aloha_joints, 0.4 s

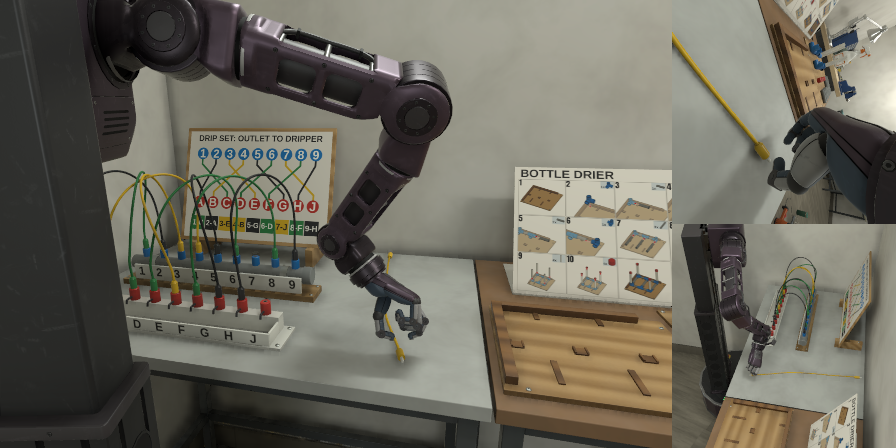R joints -6 79 -59 109 32 -81 134, 131 -466 35, -40 -1 -91, 4 -100 0, 12, tips 14 22 91, 14 57 91, 5 37 62, -8 34 56, -18 33 50. Torso joints 792. Base. Camera -514 -352 420, 96 -1 -27, -1 -100 -1
[-0.100, 1.387, -1.031, 1.900, 0.554, -1.408, 2.341, 0.14, 0.014, 0.022, 0.091, 0.014, 0.057, 0.091, 0.005, 0.037, 0.062, -0.008, 0.034, 0.056, -0.018, 0.033, 0.050, 0.792, 0.000, 0.000, 0.000]

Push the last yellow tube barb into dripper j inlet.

[-0.085, 1.278, -1.033, 1.766, 0.511, -1.389, 2.300, 0.15, 0.014, 0.022, 0.091, 0.014, 0.057, 0.091, 0.005, 0.037, 0.062, -0.008, 0.034, 0.055, -0.018, 0.033, 0.050, 0.792, 0.000, 0.000, 0.000]
